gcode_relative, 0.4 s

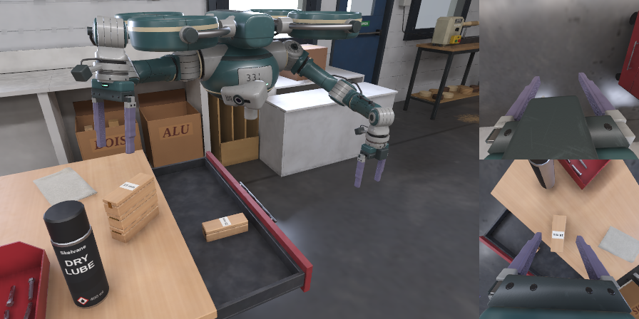R 351 -465 1129, 13 -16 -98, -77 -64 0, 72. L 397 296 855, 0 0 -100, 0 -100 0, 80. Camera 1027 -482 1412, -80 38 -46, 43 90 -1

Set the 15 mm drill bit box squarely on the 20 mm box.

T1 G91 G1 X0.0 Y0.1 Z1.7
T2 G91 G1 X-0.1 Y0.1 Z1.6
